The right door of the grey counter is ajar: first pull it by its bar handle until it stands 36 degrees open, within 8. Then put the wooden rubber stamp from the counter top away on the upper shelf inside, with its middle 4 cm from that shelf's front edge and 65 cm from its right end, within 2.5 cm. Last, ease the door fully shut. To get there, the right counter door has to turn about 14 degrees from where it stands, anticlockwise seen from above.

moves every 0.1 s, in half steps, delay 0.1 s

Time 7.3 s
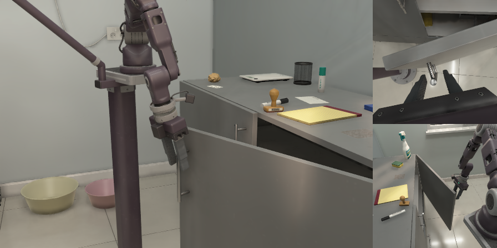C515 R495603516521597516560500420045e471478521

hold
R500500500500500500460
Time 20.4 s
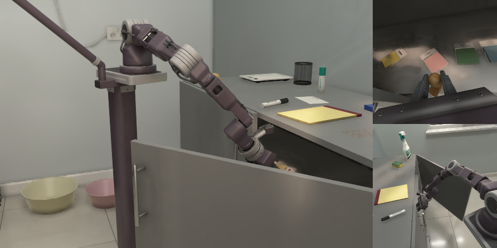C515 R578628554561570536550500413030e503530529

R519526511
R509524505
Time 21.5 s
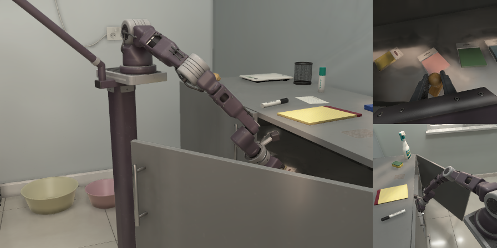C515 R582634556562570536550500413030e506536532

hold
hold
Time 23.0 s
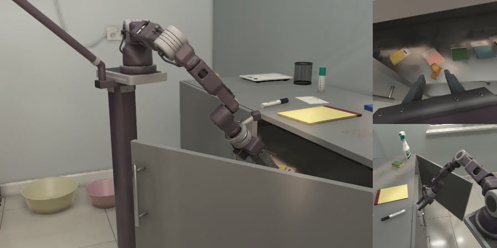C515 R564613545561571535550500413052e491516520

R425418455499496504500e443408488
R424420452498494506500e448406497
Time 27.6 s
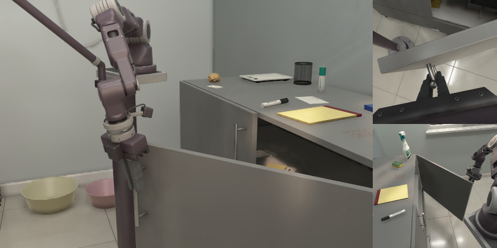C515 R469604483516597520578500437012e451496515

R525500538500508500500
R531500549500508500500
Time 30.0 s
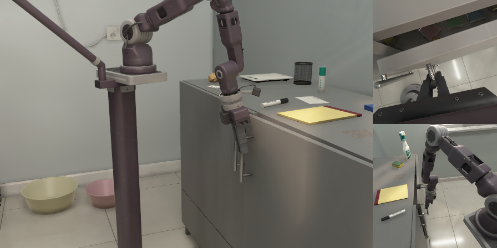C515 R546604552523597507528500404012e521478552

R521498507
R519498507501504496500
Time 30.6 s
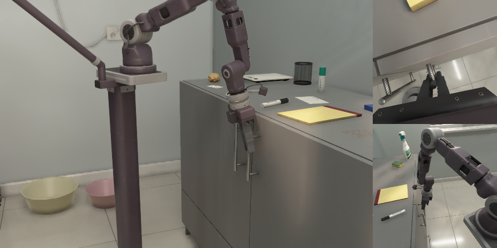C515 R551604554524597506525500403012e524479556

hold
hold
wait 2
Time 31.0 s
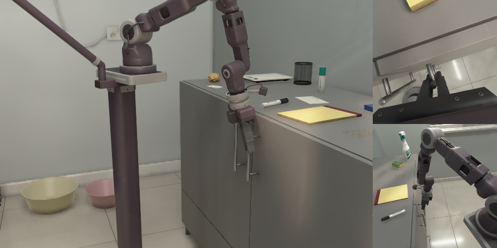C515 R551604554524597506525500403019e524479556

R500500500501498498500
hold
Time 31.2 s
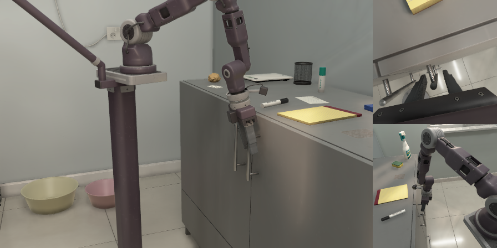C515 R552604554525597506525500403044e524479556

hold
R493496495
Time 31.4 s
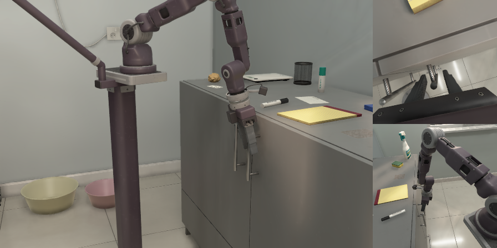C515 R552604554525597507526500403044e524479555

R484486492
R467472486500500500505
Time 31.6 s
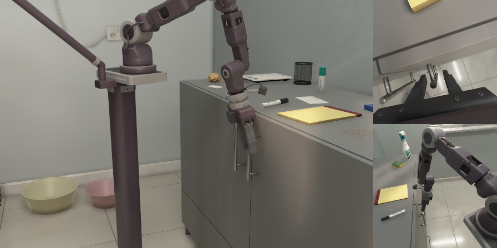C515 R550603553525597507526500403044e522478554

R449460482
R436448477500500500521
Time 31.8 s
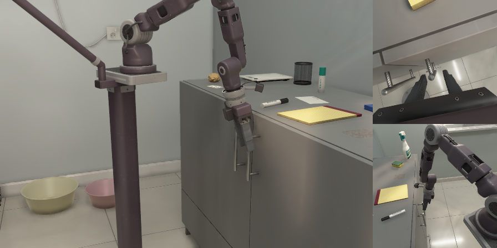C515 R547600552525597507526500403044e521476553

R426438474
R425434473500500500531
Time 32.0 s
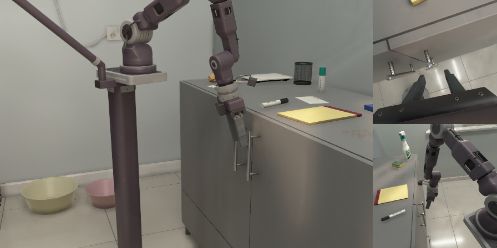C515 R541595550525597506526500403062e516471550

R428438475
R440448479501500503507
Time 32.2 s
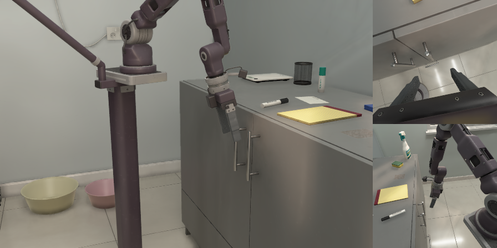C515 R534588547526596506526499403082e508464548

R457462485
R474476491
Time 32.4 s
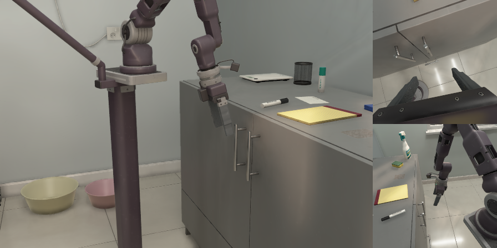C515 R528583545525597507526500403090e502459547

hold
R496498499500500500500
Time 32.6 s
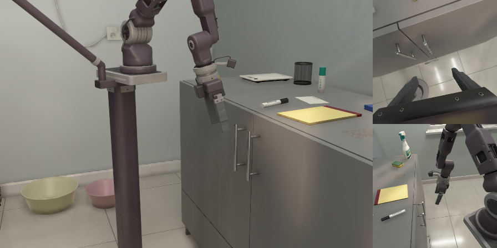C515 R526581544525597507526500403090e499456547

hold
hold
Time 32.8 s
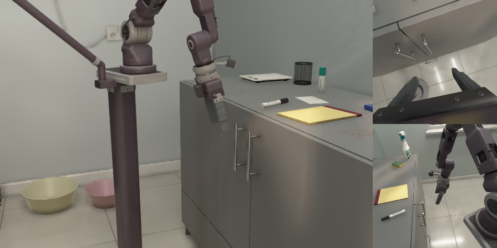C515 R526581544525597507526500403090e498456547

R500500500
hold
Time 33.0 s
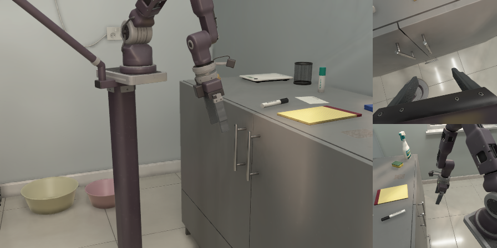C515 R526581544525597507526500403090e498456547

hold
hold
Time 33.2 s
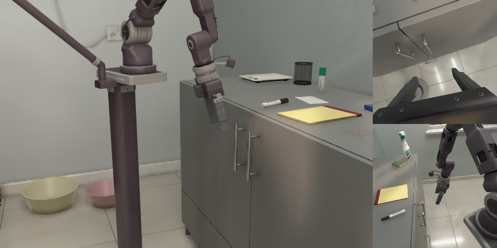C515 R526581544525597507526500403090e498456547

hold
hold
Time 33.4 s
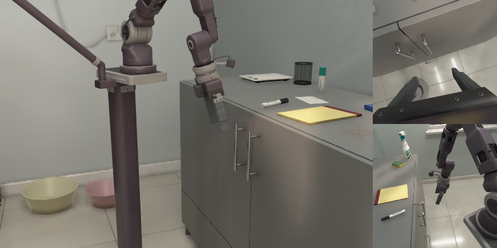C515 R526581544525597507526500403090e498456547

hold
hold
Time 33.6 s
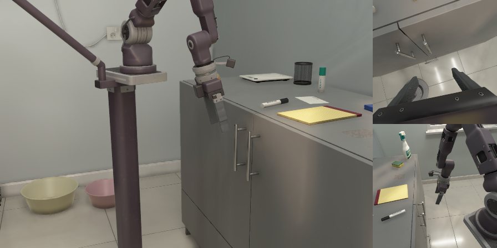C515 R526581544525597507526500403090e498456547

done
